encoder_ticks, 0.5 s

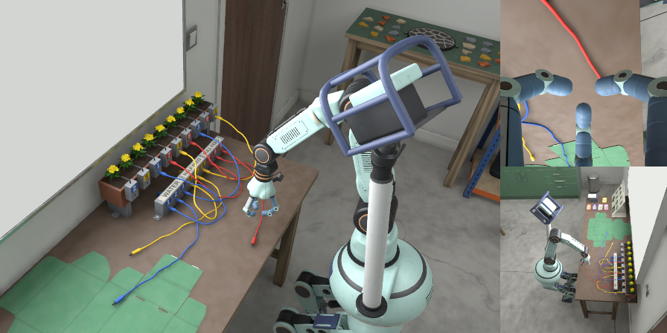R joints -4 3 129 12 38 -136, 324 58 72, -2 14 -99, -65 75 12, 27, tips 0 -22 133, 19 11 133, -18 10 132. Torso joints 137. Base. Camera -55 1090 1228, 29 -70 -65, -89 -44 8
2004,2082,3514,2184,2480,497,27,0,-22,133,19,11,133,-18,10,132,137,0,0,2048

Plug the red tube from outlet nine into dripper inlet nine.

1951,2154,3554,2196,2369,486,27,0,-21,132,19,11,133,-18,11,132,137,0,0,2048
